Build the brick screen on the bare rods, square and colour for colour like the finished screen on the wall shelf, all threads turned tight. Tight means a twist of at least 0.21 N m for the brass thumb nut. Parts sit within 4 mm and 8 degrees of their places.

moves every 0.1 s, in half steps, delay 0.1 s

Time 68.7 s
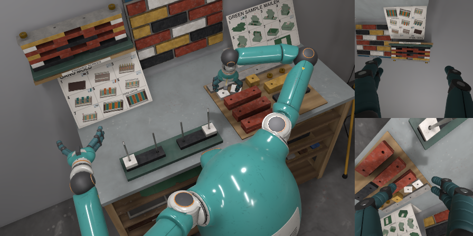C550 R528800542499598521403494523073t500454646i512544646m488544647e603748524 L390743436473525593404500472126t500575645i512426647m488426647e437747315

R560560574489558506500
R557568570489558504500
R558572568488558503500
R556574568487556505500e502510501
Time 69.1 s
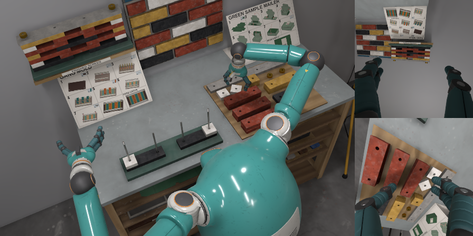C550 R542813557502599511422495562073t500454646i512544646m488544647e609751522 L390743436473525593404500472126t500575645i512426647m488426647e437747315

R553570564489554506500e498510506
R544556554491546505500e492510508
R534542538492534503500
R515522522497518501500
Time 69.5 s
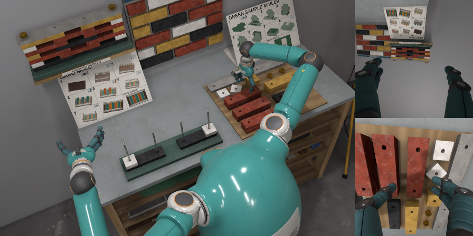C550 R553827570501600500452500588073t500454646i512544646m488544647e608754523 L390743436473525593404500472126t500575645i512426647m488426647e437747315

hold
R500500500
hold
R500502500t500504500i500496500m500496500
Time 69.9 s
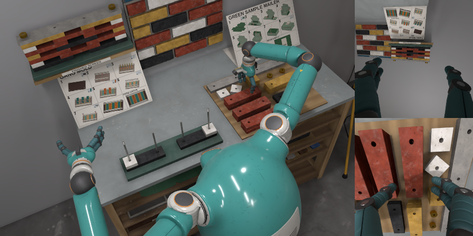C550 R555830573501600499460501591073t500454646i512544646m488544647e608755524 L390743436473525593404500472126t500575645i512426647m488426647e437747315

R498520499i500495500m500495500
R498540499t500504500i500495500m500495500
R501554498t500504500i500495500m500495500
R500558500t500505500i500495500m500495500
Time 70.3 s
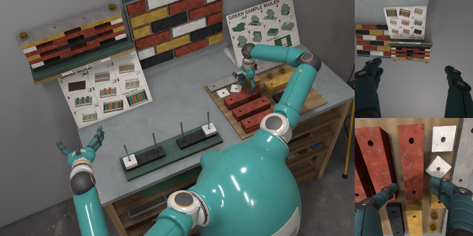C550 R555835573501600499459501591066t500458646i512540646m488540647e607756525 L390743436473525593404500472126t500575645i512426647m488426647e437747315

R500548500t500505500i500495500m500495500
R500532500t500505500i500495500m500495500
R500516500t500505500i500495500m500495500
Rt500502500i500495500m500495500
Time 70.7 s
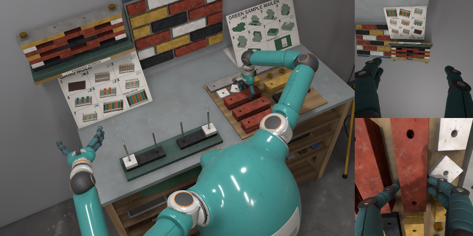C550 R555845573501600499459501591055t500463646i512535647m488535647e605758526 L390743436473525593404500472126t500575645i512426647m488426647e437747315

Rt500507498i500495499m500495499
Rt500521494i500485497m500485497
Rt500534488i500476493m500476493
R500496500t500536486i500473492m500473492
R500474500t500536486i500472492m500472492
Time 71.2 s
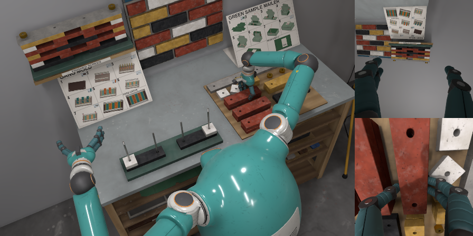C550 R555845573501600499459501591050t500466645i512533646m488533646e605758526 L390743436473525593404500472126t500575645i512426647m488426647e437747315

R498444499
R488412493
R473392482
R448396464
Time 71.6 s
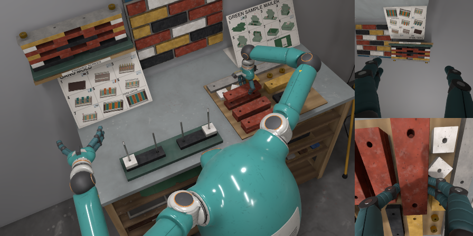C550 R553832572501600499459501591049t500466645i512533646m488533646e607756525 L391743436473525593404500472126t500575645i512426647m488426647e437747315

R428410449
R417418445e470478513
R415418444e461476516
R414422441e453478517
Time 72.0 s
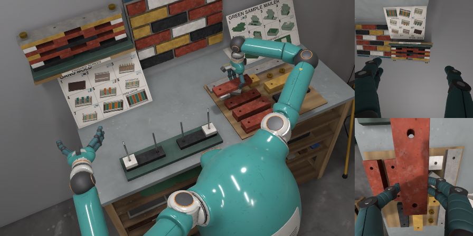C550 R538812562501600500459501591049t500466645i512533646m488533646e604752525 L390743436473525593404500472126t500575645i512426647m488426647e437747315

R411432438e444478519
R404444435e433476519
R399462430e422476519
R396480429
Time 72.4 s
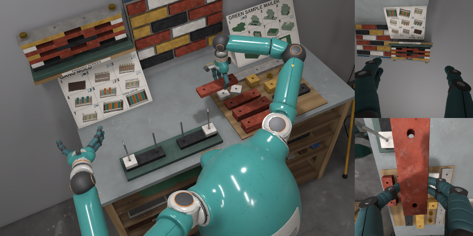C550 R518799548501600500459501591049t500467645i512533646m488533646e592747529 L391743436473525593404500472126t500575645i512426647m488426647e437746315

R394494428
R394498428
R395498426499502502500
R395498426e398486495
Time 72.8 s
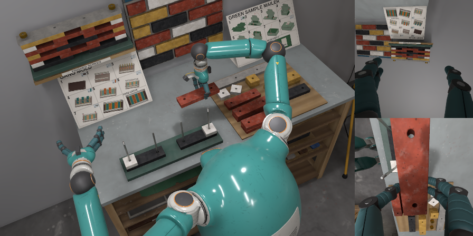C550 R496798533502600499459501591049t500467645i512533646m488533646e572744532 L390743436473525593404500472126t500575645i512426647m488426647e437746315

R394498428e393486486
R397500431e395490481
R402500434e400494474
R425500448e423496476
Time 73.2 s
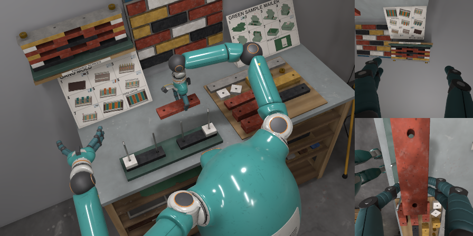C550 R473798517502600499460502592049t500467645i512533646m488533646e549741530 L390743436473525593404500472126t500575645i512426647m488426647e437746315

R449496463
R476500481
hold
hold
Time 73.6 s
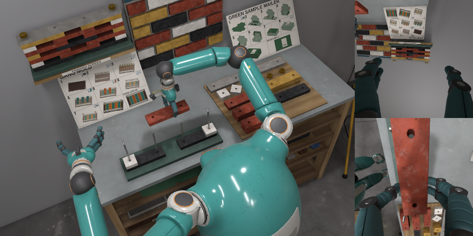C550 R464798510502600499460502592049t500467645i512533646m488533646e536741526 L390743436473525593404500472126t500575645i512426647m488426647e437747315

hold
R498498473
R494498447
R494498439
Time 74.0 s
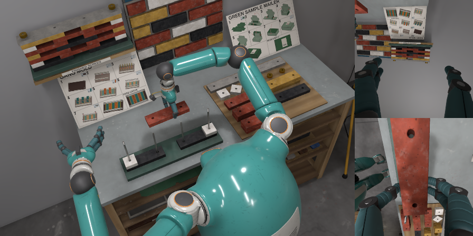C550 R463798507501600499460502592049t500467645i512533646m488533646e536740525 L390743436473525593404500472126t500575645i512426647m488426647e437747315

R496502448
R498510469
R498518488
R500522500
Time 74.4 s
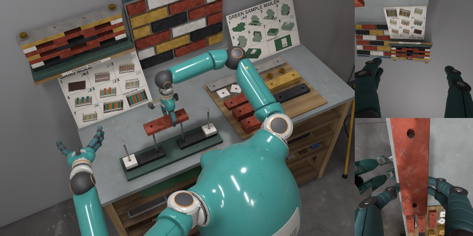C550 R463799498501600499460501592049t500467645i512533646m488533646e532739523 L390743436473525593404500472126t500575645i512426647m488426647e437747315

R501522503
R500518500
R500518500
R500522500
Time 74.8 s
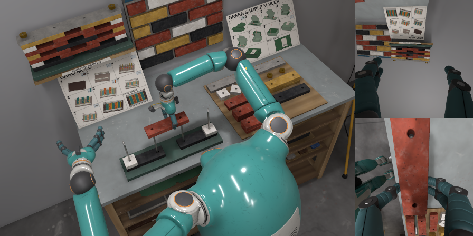C550 R463804498501600499460502592049t500467645i512533646m488533646e532742524 L390743436473525593404500472126t500575645i512426647m488426647e437747315

R500530500
R500550500e496516505
R500568500
R500578500
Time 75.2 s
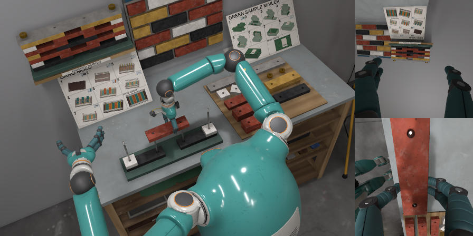C550 R463813498501600499460501592049t500467645i512533646m488533646e531745525 L390743436473525593404500472126t500575645i512426647m488426647e437747315

R500578500
R502578501
R503576499t500535487i500471491m500471491
R501568498e490532502
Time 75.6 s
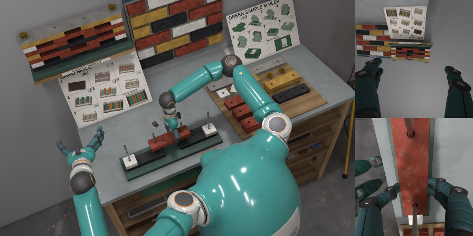C550 R463830498501600499460502592049t500467645i512533646m488533646e529753527 L390743436473525593404500472126t500575645i512426647m488426647e437746315

R500556500e491524501
R499538502
R500524500
R500508500
